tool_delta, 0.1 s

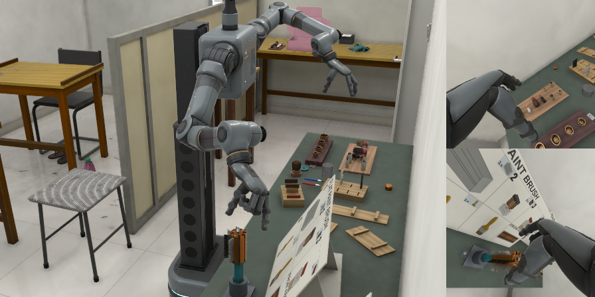R 50 659 1082, -30 90 -32, 76 2 -65, 61, tips 17 -6 124, 29 101 125, 6 44 75, -13 40 66. L 482 600 1994, -7 99 -14, -89 0 45, 96, tips 17 13 122, 29 -106 123, 6 -107 125, -18 -107 121. Base. Camera 885, -1 39 92, 100 1 0

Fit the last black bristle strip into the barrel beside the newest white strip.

R500500500500500500508t500493498i500505499m500500500r500500500 L500500500 B500500500
